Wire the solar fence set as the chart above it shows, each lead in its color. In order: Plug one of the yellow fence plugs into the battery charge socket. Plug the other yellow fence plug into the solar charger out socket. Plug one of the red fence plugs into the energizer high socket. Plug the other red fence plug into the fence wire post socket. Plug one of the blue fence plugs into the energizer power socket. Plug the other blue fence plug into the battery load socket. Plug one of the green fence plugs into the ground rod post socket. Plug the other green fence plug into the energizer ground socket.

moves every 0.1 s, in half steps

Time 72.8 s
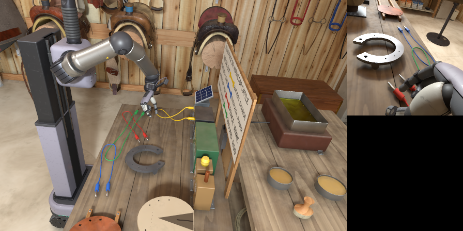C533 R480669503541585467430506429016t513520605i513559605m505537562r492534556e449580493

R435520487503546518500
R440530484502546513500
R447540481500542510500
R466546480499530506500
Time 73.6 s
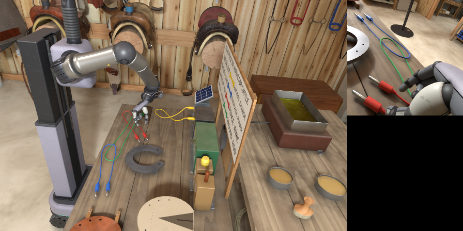C533 R469679498522588458411500454016t513520605i513559605m505537562r492534556e452588489

R498500501
hold
R500500500
R502506496
R506516491
R511526485500502500500
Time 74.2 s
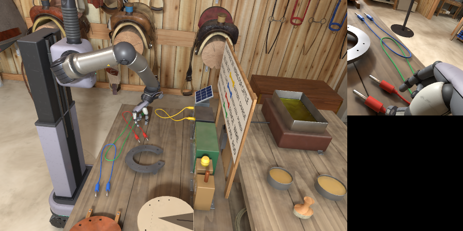C533 R469681497522588458411500454016t513520605i513559605m505537562r492534556e452589488

R516532481
R515536480503502500500
R513536481
R508534484
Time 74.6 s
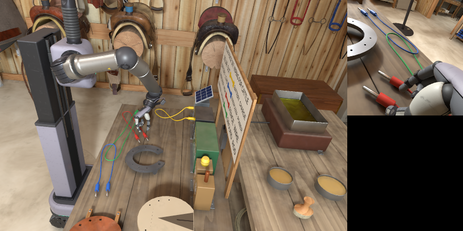C533 R472687494521589459411500455016t513520605i513559605m505537562r492534556e454594487

R506528488
R504520495500500500500
R502514499
hold
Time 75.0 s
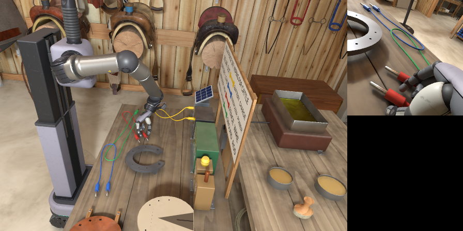C533 R473691492521589459411500455016t513520605i513559605m505537562r492534556e455597487

hold
hold
R498502501500502500500t499504500i499497500
Rt499505500i499496500
Rt499505500i499496500
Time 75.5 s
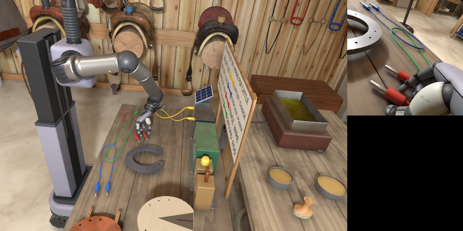C533 R473691493521589459410501456014t513521605i513557605m505536562r492534556e455597487

Rt499506500i500495500
Rt499505500i500495500
Rt499506500i501494500
Rt499506500i501494500
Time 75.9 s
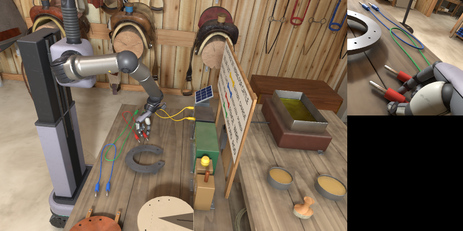C533 R473691492521589459410500456007t514525605i513553606m505536562r492534556e455597487

Rt499507499i501494500
R497502500t499505498i500496499
R497500500t499511496i501491496m500500499r500500498
R499484498t500516494i502486494m500500497
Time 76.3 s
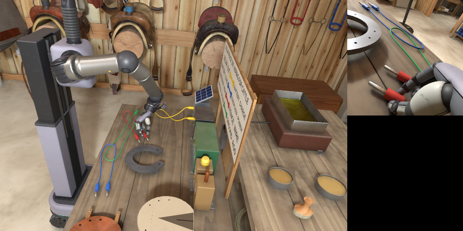C533 R473691492521589459410500456004t514527605i513551606m505537562r492534555e455597487

R502466496t501518494i503484494r500500497
R512440482499496496500t501514495i502487495m500500497
R518424467499490491500t501509497i502491497m500500497r500500498
R526428454497480485500t501507498i501493498r500500498
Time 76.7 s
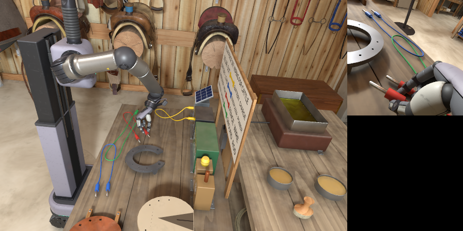C533 R475683490523588459411502454003t513528605i513550605m505537558r492534552e452591484

R531442446496470481500m500500497r500500498
R534458441495462479500r500500498
R538468439496460481500m500500498r500500498
R540474435494458487500
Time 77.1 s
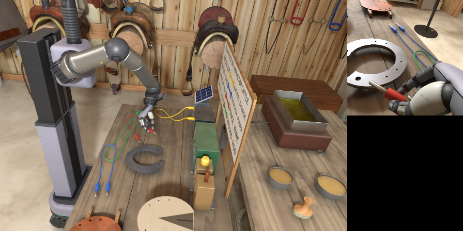C533 R481675480541584464423511437004t513528605i513551606m505537556r492534550e447582479

R542480431494458495500
R545484429491456501500m500501499r500501499
R548490426491456504500
R548494426491456504500t501509497i501491497
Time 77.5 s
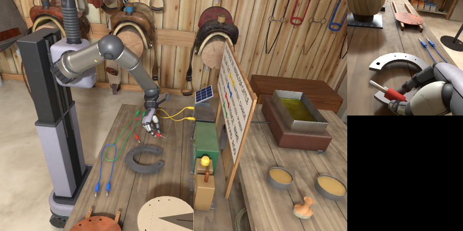C533 R489672468550582473442509419004t513528605i513551606m505538554r492535549e443579473

R548496426491456504500t501510497i502490497m500500499r500501499
R550498425491458504500t501512496i502488496
R550500425490458507500t501513496i502487495m500500499r500501499
R550504428493458510500t501515495i502485494m500500499
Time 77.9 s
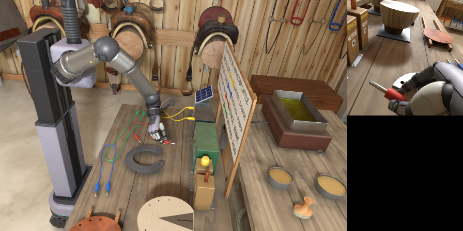C533 R498672455553583482464502407003t514528604i513550605m505538554r492536548e440579468

R550508433495458513500t502516495i503484494
R552516439500458514500
R555522446502464513500
R549526463503474510500t501516494
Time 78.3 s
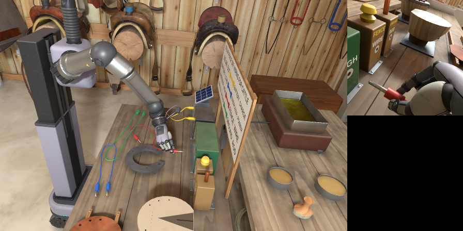C533 R507675444549587493488499401003t514528605i514550605m505538553r492536547e439583463

R541526478502486506500
R524518493
Rt501511497i501488496r500500499
Rt500507498i500492497
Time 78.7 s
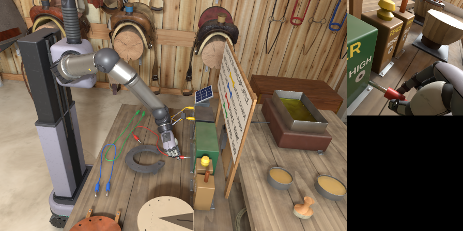C533 R513679441547588497494500400003t514529605i514551606m505538553r492536547e441587462

R498498501
Rt501508498m500500501r500500501
R501498502
R507498503500502500500
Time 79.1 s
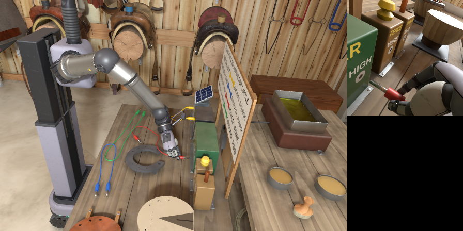C533 R513679441547588497494500400004t514528605i513550605m505538553r492536547e442587462

R514498502500504500500
R517498503
R518498502
R516496501500502500500
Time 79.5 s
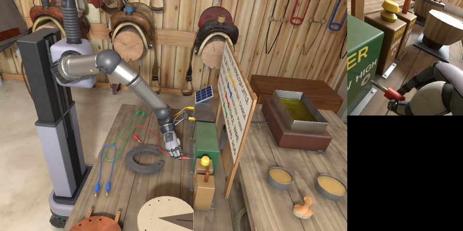C533 R516679441547588496492500400004t514528605i513550605m505538554r492536548e443589463

R516496501
R516494501
R516494501t501509497
R516496501t502511497i501490497
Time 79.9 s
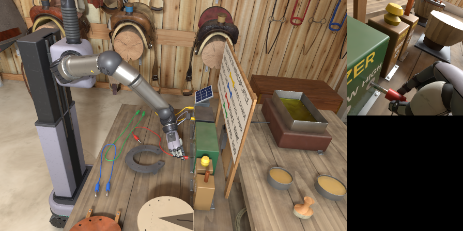C533 R518678441547588496491500400004t513528605i513550605m505538554r492536548e444590464

Rt502509498i501492498m500500499
Rt502508498i501493498
Rm500500501
Rm500500501
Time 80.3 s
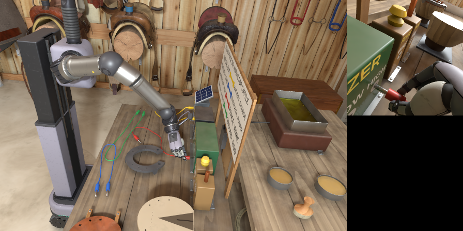C533 R519678441547588496491500400004t513528605i513551605m505538553r492536548e445591464

Rt503510497i502490497
R502498503t504517494i503484494
R505498504t504522491i504479491
R512500506t504522491
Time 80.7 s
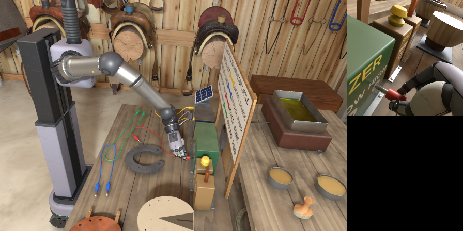C533 R520678441546588496491500400003t513529605i513550605m505538554r492536548e445591465

R516500506t504524490i504476489m500500499
R522498504t506528487i506472486r500500499
R527498503t507532483i507469482
R528500502t507535480i508466478
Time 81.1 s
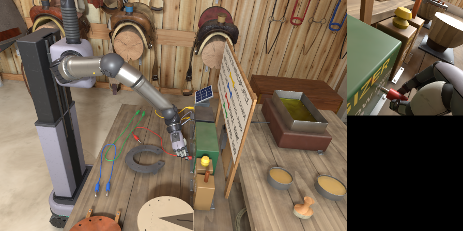C533 R522678441546589496491500400002t512530604i513550605m505538553r492536547e446593466

R528500502t508538476i509463474
R531500502t509540473i510460470
R536500502t510540473
R540502501t509540473
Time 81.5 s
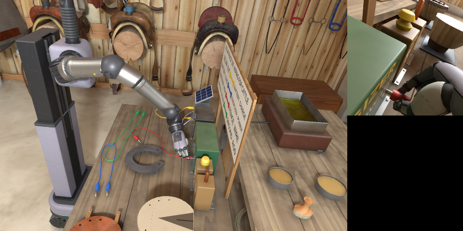C533 R524678441546589496490500400000t507532603i513552605m505538553r492536547e447595466

R540502501
R536504499
R529504499
R519504499
